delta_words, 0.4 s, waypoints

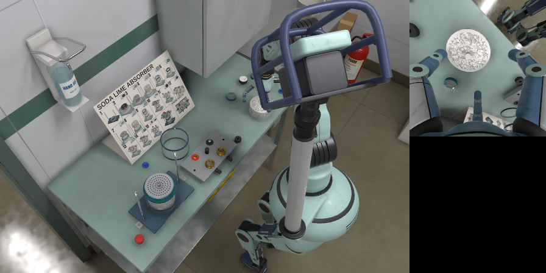R 252 1188 1086, -1 100 -1, -49 -1 -87, 121, tips 0 -69 147, 59 34 147, -59 34 147. Base. Camera 1283, 0 80 60, 100 0 0

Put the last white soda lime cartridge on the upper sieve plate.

R right 17 down 34 away 21 tipaway 1 tipright 1 open 1t500500500i500501501m500500501 B500500500
